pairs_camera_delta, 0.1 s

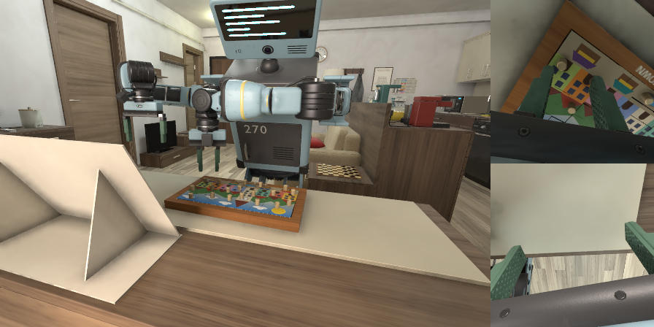R -335 -85 792, -2 97 25, -99 -5 10, 110. L -117 13 755, -2 96 26, 100 0 7, 41. Base. Camera 296, 2 -96 -26

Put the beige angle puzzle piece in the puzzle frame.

R: position x=+0 y=+0 z=+0 | L: position x=+40 y=-46 z=-14 rotation rx=+0.0 ry=+1.5 rz=+0.5 grip=+23 | base forward=+0 left=+0 turn_left=+0.0
